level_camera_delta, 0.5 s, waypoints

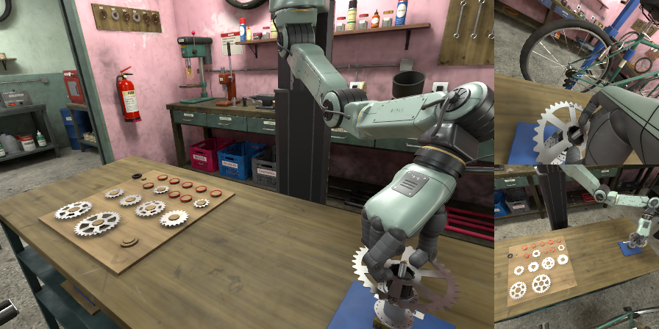R 219 320 323, 1 100 -2, -93 0 -36, 24, tips 22 26 129, 23 87 130, 8 52 83, -13 49 73. Base. Camera 450, -2 37 93, 100 5 0

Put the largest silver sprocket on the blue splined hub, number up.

R499505500500500500486t500503499i500496499m500500500r500500500 B501500500
